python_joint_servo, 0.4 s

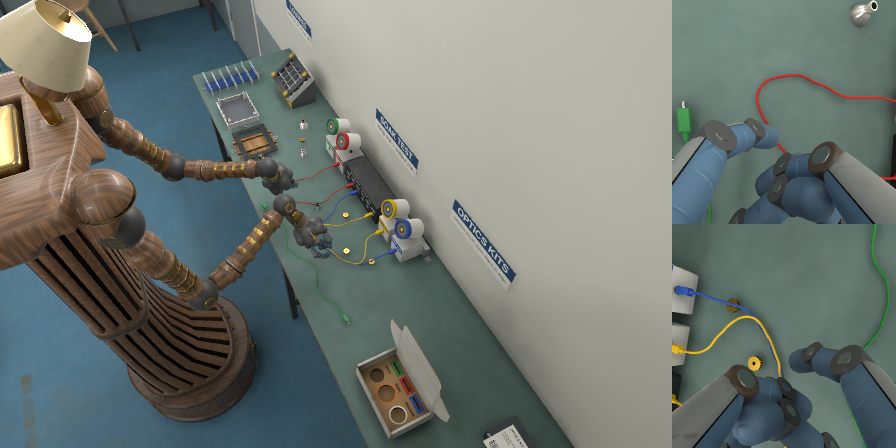R joints 26 10 -47 104 -20 -93 -125, 682 -198 118, 42 -32 -85, -67 52 -53, 0, tips 0 19 150, 20 0 179, 0 -24 109, -20 0 179. L joints 40 23 -75 102 -7 -106 -95, 654 187 118, 30 38 -87, 52 71 48, 0, tips 0 -19 149, 20 0 179, 0 24 108, -20 0 178. Torso joints 531. Base. Camera 290 -1161 1688, 24 54 -80, 90 -43 -2
right.servo_j([0.448, 0.177, -0.815, 1.811, -0.347, -1.626, -2.178])
right.gripper.move(0.000)
right.move_thumb(0.000, 0.019, 0.150)
right.move_index(0.020, 0.000, 0.179)
right.move_middle(0.000, -0.024, 0.109)
right.move_ring(-0.020, 0.000, 0.179)
left.servo_j([0.704, 0.401, -1.304, 1.786, -0.125, -1.851, -1.656])
left.gripper.move(0.000)
left.move_thumb(0.000, -0.019, 0.149)
left.move_index(0.020, 0.000, 0.179)
left.move_middle(0.000, 0.024, 0.108)
left.move_ring(-0.020, 0.000, 0.178)
torso.move(0.531)
base.move(0.000, 0.000, 0.000)

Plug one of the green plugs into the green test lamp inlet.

right.servo_j([0.457, 0.167, -0.781, 1.788, -0.434, -1.681, -2.039])
right.move_thumb(0.000, 0.024, 0.146)
right.move_middle(0.000, -0.026, 0.113)
left.servo_j([0.572, 0.392, -1.220, 1.732, -0.159, -1.974, -1.433])
left.move_thumb(0.000, -0.024, 0.145)
left.move_middle(0.000, 0.026, 0.113)
